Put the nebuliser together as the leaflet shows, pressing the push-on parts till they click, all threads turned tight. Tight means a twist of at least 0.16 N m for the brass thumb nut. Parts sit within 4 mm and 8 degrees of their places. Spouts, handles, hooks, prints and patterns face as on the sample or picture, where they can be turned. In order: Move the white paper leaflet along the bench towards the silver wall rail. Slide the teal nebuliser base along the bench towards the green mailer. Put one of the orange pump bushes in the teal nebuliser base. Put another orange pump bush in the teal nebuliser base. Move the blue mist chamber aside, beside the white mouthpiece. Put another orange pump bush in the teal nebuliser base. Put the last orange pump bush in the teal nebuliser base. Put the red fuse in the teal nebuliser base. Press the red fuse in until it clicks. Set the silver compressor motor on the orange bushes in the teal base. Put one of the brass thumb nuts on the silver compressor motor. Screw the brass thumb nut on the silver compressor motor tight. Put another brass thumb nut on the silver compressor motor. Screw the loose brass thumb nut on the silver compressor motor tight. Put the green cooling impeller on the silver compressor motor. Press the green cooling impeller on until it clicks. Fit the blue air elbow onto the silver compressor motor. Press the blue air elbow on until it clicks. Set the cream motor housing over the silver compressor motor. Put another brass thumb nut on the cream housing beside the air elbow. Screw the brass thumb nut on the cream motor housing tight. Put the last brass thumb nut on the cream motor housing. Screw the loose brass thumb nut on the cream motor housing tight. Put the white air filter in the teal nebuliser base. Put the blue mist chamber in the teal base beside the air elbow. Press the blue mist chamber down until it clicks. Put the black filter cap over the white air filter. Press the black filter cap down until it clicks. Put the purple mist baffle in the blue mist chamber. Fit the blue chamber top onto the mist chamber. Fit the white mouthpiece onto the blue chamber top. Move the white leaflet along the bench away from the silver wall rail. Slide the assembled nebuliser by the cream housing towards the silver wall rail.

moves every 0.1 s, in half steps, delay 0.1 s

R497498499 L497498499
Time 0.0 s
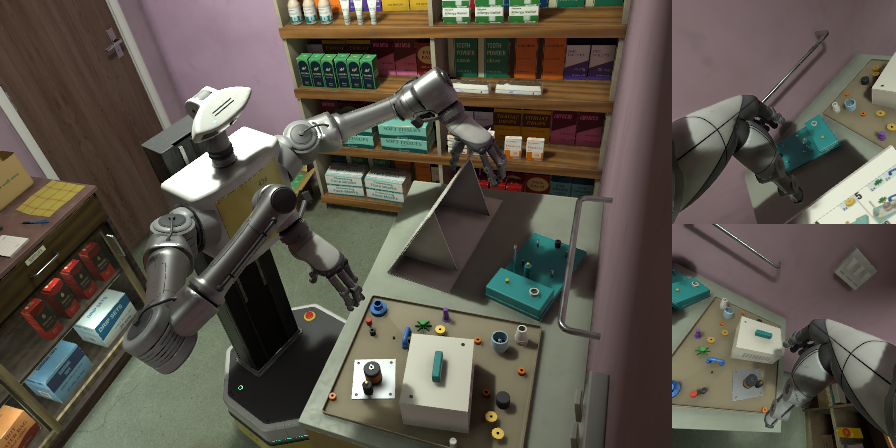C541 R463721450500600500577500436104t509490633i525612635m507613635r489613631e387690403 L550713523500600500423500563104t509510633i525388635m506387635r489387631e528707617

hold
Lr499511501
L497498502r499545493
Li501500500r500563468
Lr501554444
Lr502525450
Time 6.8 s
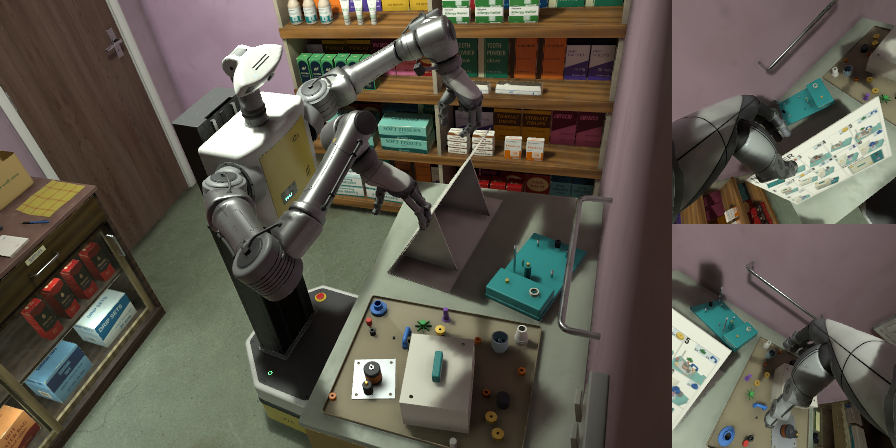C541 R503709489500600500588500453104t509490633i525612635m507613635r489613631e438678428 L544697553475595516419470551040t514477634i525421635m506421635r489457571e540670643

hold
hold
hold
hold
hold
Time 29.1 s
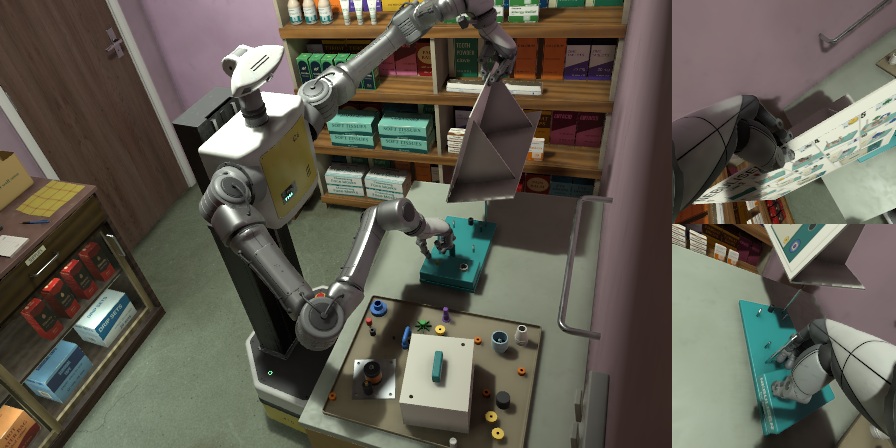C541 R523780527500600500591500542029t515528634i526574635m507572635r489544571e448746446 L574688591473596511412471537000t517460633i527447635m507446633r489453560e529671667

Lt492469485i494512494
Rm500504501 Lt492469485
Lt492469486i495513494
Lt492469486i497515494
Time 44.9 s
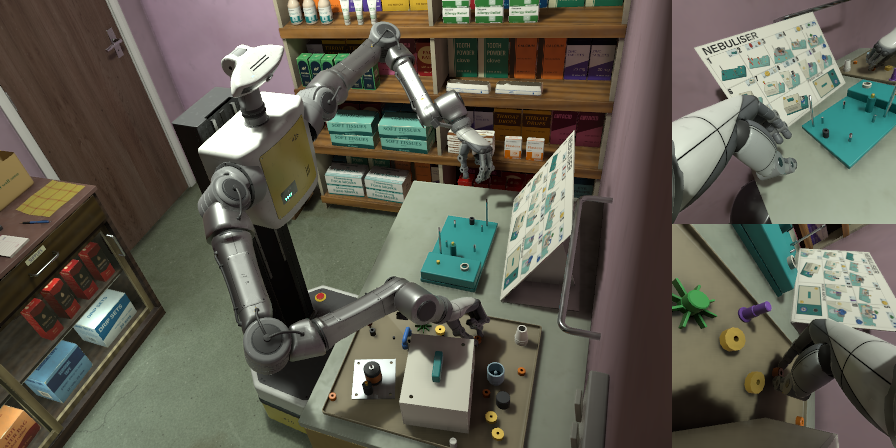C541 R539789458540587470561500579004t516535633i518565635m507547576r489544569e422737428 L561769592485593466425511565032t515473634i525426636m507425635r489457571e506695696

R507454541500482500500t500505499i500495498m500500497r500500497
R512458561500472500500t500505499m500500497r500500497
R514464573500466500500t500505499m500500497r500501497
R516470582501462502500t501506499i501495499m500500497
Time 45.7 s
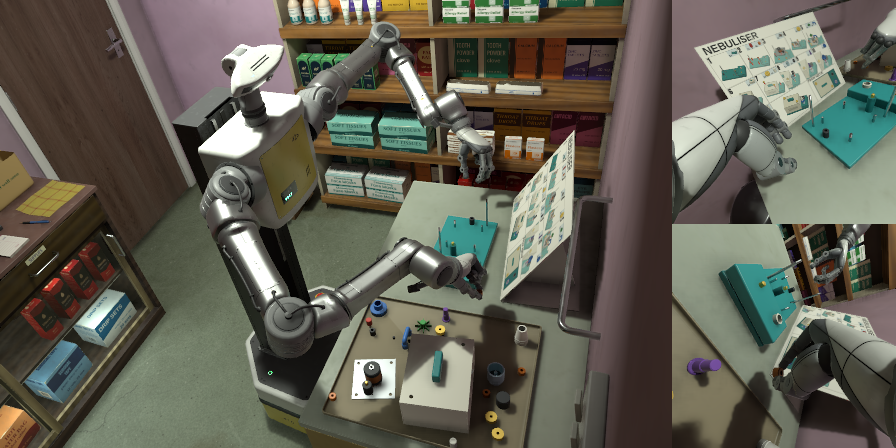C541 R545776486549587488523500597005t516536634i517565635m507548569r489545562e437726430 L561769592485593466425511565032t515473634i525426636m507425635r489457571e506695696

R517488585501460502500t501513496i502487496r500501499
R517492585501462502500t501512497
R517492585502462499500t501512497
R517494585500460500500t501511497
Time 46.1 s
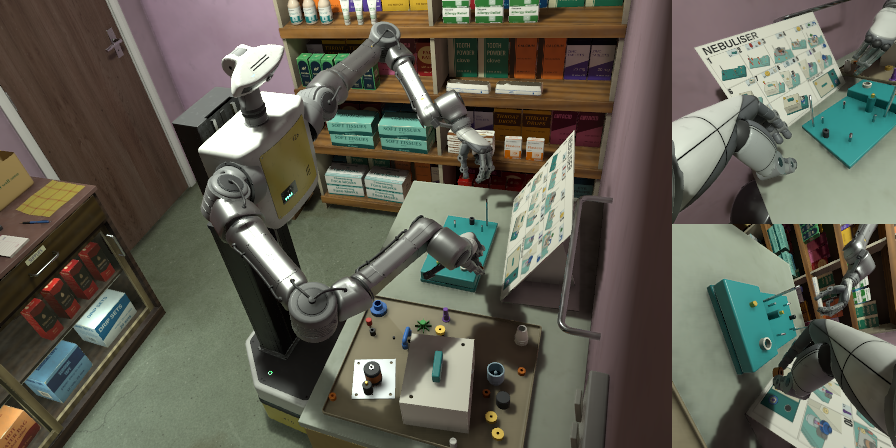C541 R549774504549587502495500600004t516537634i517565635m507549568r489546561e450724437 L561769592485593466424511565032t515473634i525426636m507425635r489457571e506695696

R516496583500460500500t501512496r500500499
R517498585500460500500t501511496
R517500585500460500500t501511496
R517498585500462500500t501511496
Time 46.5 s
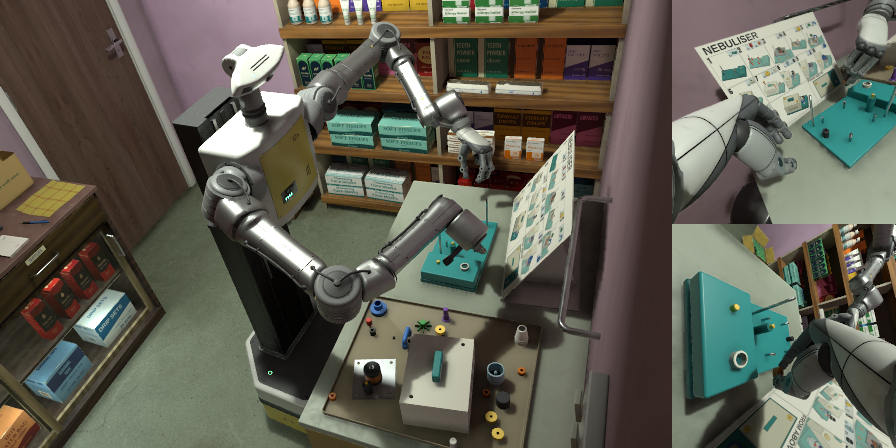C541 R553774522547587516467500594004t516537633i517565635m507549568r489546560e463725448 L561769592485593466424511565032t515473634i525426636m507425635r489457571e506695696

R519500584500462500500t501511497e566494585
R518504582500462500500t501511497e566492593
R517506581500462500500t501511497e560494600
R516508573500466500500t501511497e551496600
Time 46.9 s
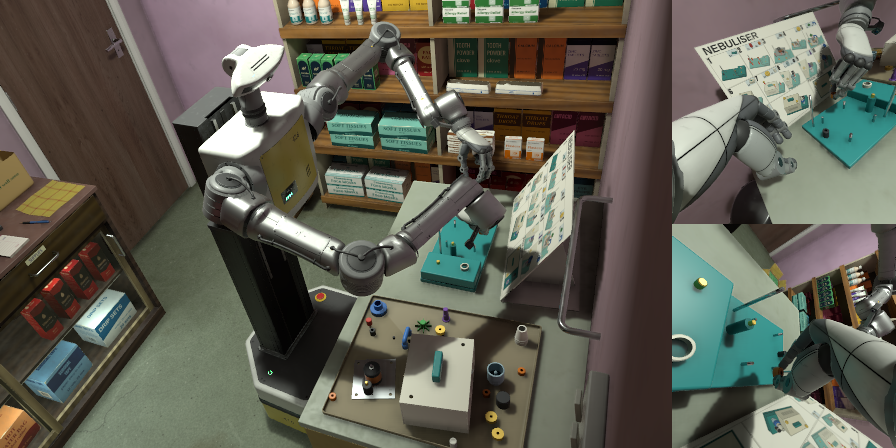C541 R557775540540587529442500582004t516537633i517565635m507549568r489546560e476724465 L561769592485593466424511565032t515473634i525426636m507425635r489457571e506695696

R512510561500472500500t501511496e543494592
R507516541500482500500t501511496e527498569
R503518523499490498500t501511496
R500512509499496498500t501511497
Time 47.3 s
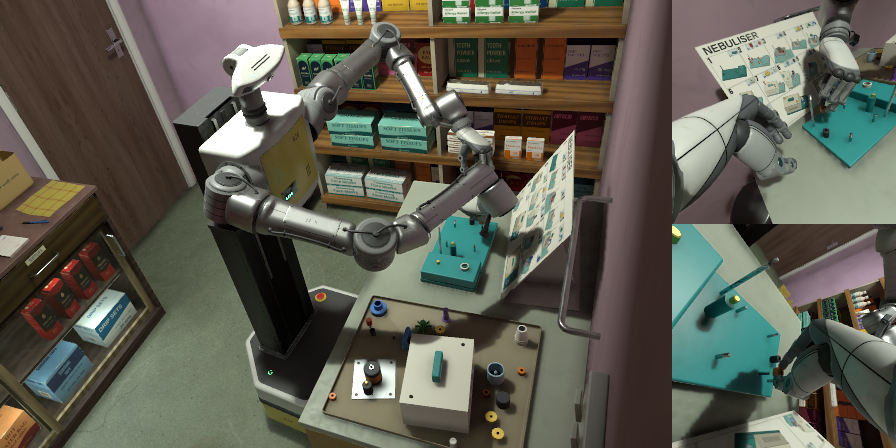C541 R560778552534587536429499570004t516537633i517565635m507549568r489546560e484724482 L561769592485593466424511565032t515473634i525426636m507425635r489457571e506695696

Rt500511497
R497498499t500511497
Rt501511497
Rt501511497
Rt501511497
Rt501511497
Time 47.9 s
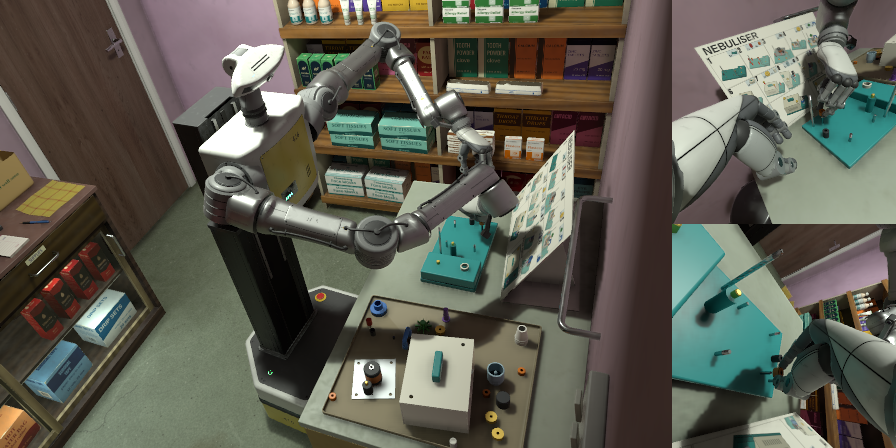C541 R560779552534587536428500569004t516537633i517565635m507549568r489546560e485724484 L561769592485593466425511565032t515473634i525426636m507425635r489457571e506695696

Rt501511496
Rt501511496
R496496500t501511497
Rt500511497i502486495
Rt500511497
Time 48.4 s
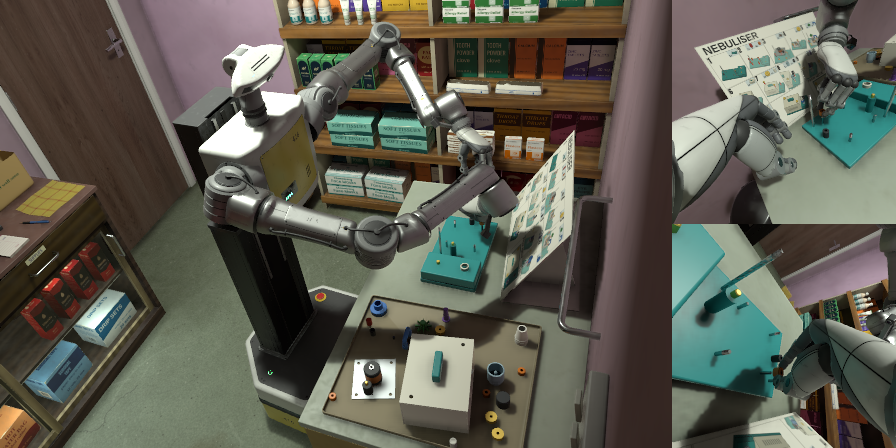C541 R560779552534587536428500569004t516537633i517565635m507549568r489546560e485724484 L561769592485593466425511565032t515473634i525426636m507425635r489457571e506695696

R497500499t500511497
R497506499t500511497
R497510499t500512497
R496512500t501512497i502487496
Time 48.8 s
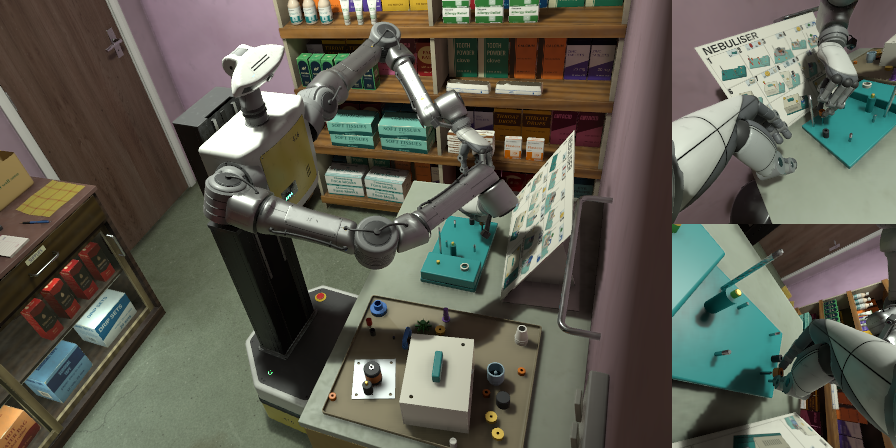C541 R560780552534587536428500569004t516536634i517564635m507549568r489546560e485725484 L561769592485593466425511565032t515473634i525426636m507425635r489457571e506695696

R496512502t501512496
R496512502t501512496
R497512499t500511496i502487495
R496512497t500511497
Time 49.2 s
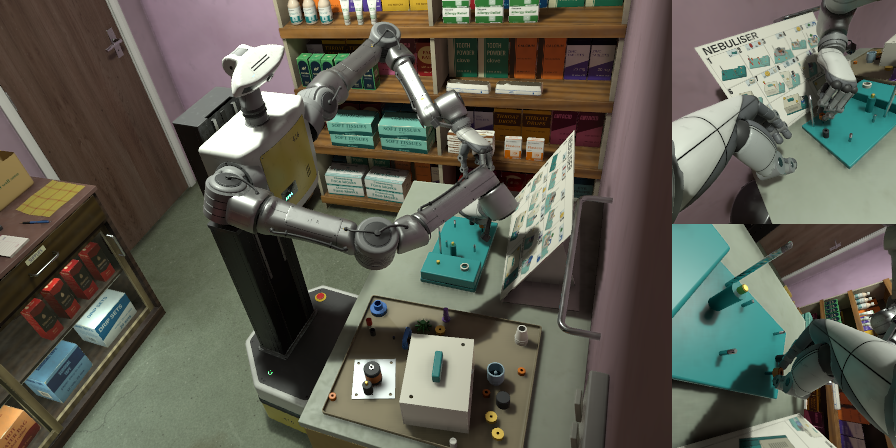C541 R560783553534587536428500569004t516537634i517565635m507548568r489546560e485726485 L561769592485593466425511565032t515473634i525426636m507425635r489457571e506695696

R497512499t500511497
R497512499t500512497
R497512499t501512496
R496510500t501512496
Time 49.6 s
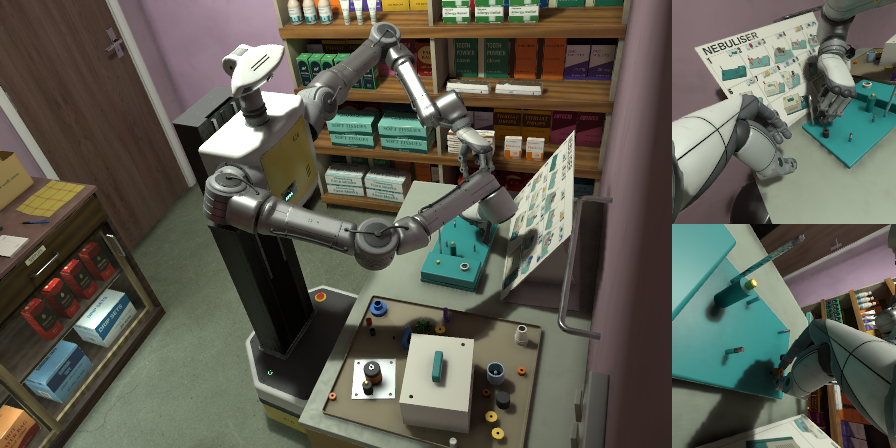C541 R560785553534587536428500569004t516536634i517564635m507548568r489546560e485728486 L561769592485593466425511565032t515473634i525426636m507425635r489457571e506695696

R496508500t501512496
Rt500512497
Rt500512497
Rt500512496
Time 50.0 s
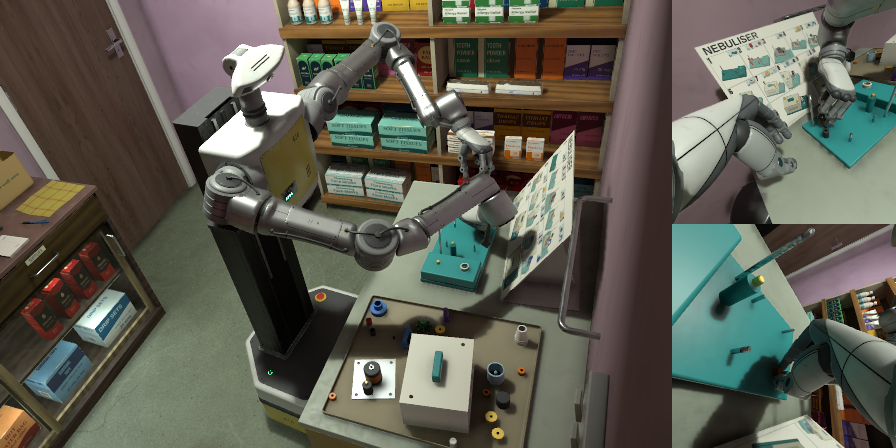C541 R560788553534587536428500569004t516536634i517564635m507548568r489546560e484729487 L561769592485593466425511565032t515473634i525426636m507425635r489457571e506695696

Rt501512496
Rt500506498i501494498
Rt500500501i500499500
R497496499t500499500i500501500
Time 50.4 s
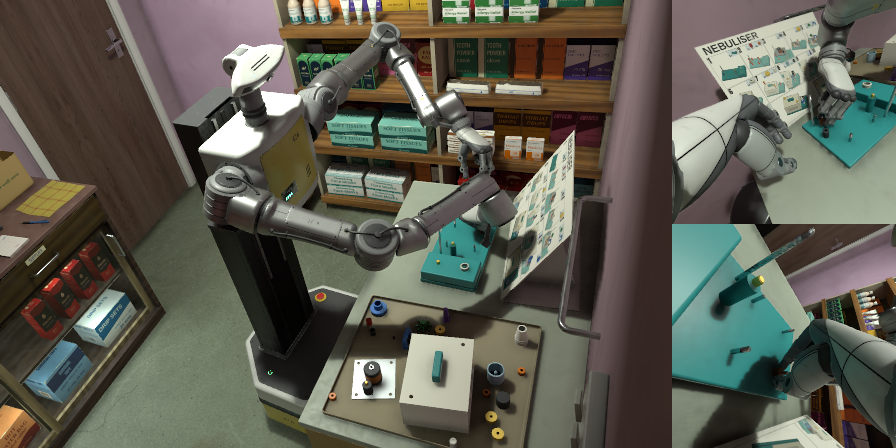C541 R560788553534587536428500569004t516536634i517564635m507548568r489546560e484729487 L561769592485593466425511565032t515473634i525426636m507425635r489457571e506695696

hold
Rt500500499i500501500
Rt500499500
Rt499496500i499504500
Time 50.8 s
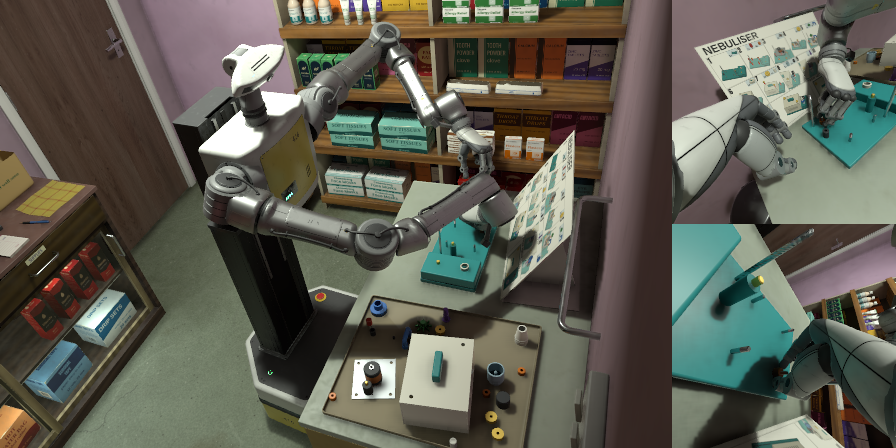C541 R560788553534587536428500569007t516534634i517566635m507549568r489546560e484729487 L561769592485593466425511565032t515473634i525426636m507425635r489457571e506695696

hold
Ri500503500m500500502r500499502
Rt500498500i500502500m500498504r500499506
R496488497t500498500i500502500m500499508r500499507
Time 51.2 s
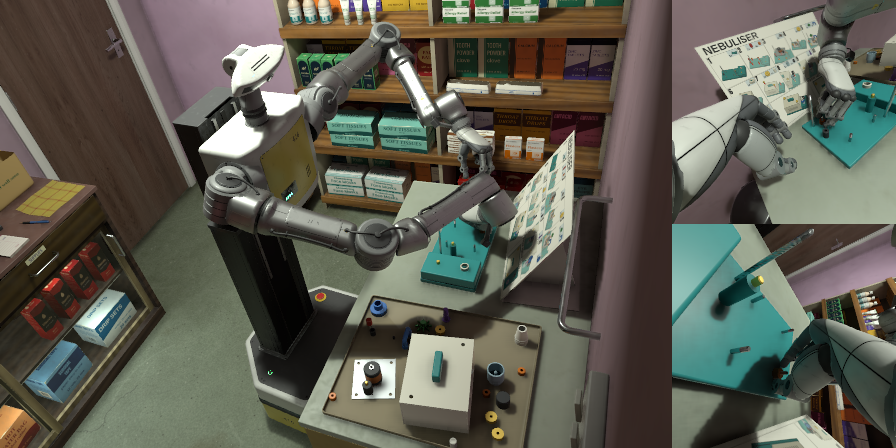C541 R560788553534587536428500569013t515531634i516570635m507548568r489546560e484729487 L561769592485593466425511565032t515473634i525426636m507425635r489457571e506695696

R497470495i500502500m500499505r500499506
R496454482500504500500r500499505
R496444464499512503500m500500502r500499504e496472460
R496444437497520504500r500499503e485470438
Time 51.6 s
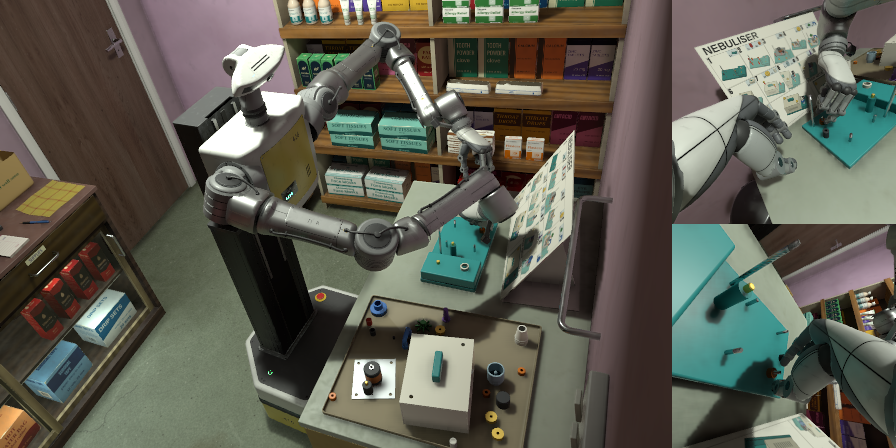C541 R560783551535587535429500570015t515529634i517573635m507547575r489544568e484727484 L561769592485593466425511565032t515473634i525426636m507425635r489457571e506695696

R496448415497526504500m500500502e477472427
R494456398497532504500m500500502e469478419
R494464389496534506500m500500502e462480423
R495472386496536506500m500500502e463480429
